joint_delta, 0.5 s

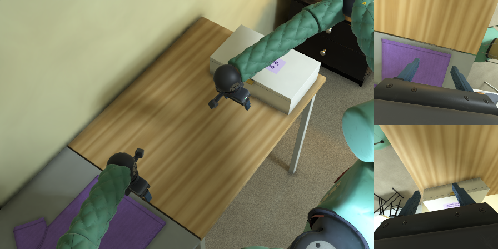R joints 86 48 -102 120 72 -97 -20, 649 -236 220, 2 -35 -94, 100 6 0, 79. L joints 99 53 -121 114 90 -57 -28, 688 243 181, 1 -18 -98, -100 -7 0, 79. Torso joints 794. Base. Camera 0 697 1670, 41 -41 -81, -75 -66 -4

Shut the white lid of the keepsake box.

done
